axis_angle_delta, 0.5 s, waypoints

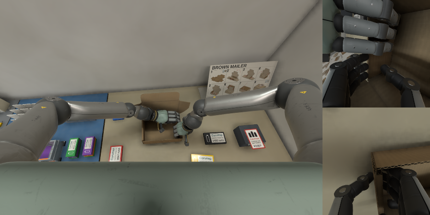R 388 -115 34, 9 13 -99, -8 99 12, 5, tips 0 -13 143, 23 10 145, 0 10 145, -23 10 146. L 455 -86 69, 7 -81 -58, -4 58 -82, 24, tips 0 18 145, 23 -24 148, 0 -24 148, -23 -24 148. Base. Head 0 60. Camera 118 1 814, 50 0 -87, 0 -100 0

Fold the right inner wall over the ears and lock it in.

right position: 0.0 0.1 -0.1; rotation: 0.60 0.76 0.24 0.4; gripper: 0.0; thumb: 0.0 0.6 -0.2; index: 0.0 -0.5 -0.2; middle: 0.0 -0.6 -0.2; ring: 0.0 -0.5 -0.2
left position: -0.1 0.5 -1.6; rotation: 0.95 0.29 0.11 2.2; gripper: 0.6; thumb: 0.0 0.0 0.0; index: 0.0 2.0 -0.6; middle: 0.0 2.0 -0.5; ring: 0.0 2.0 -0.6
base: 0.0 0.0 0.0
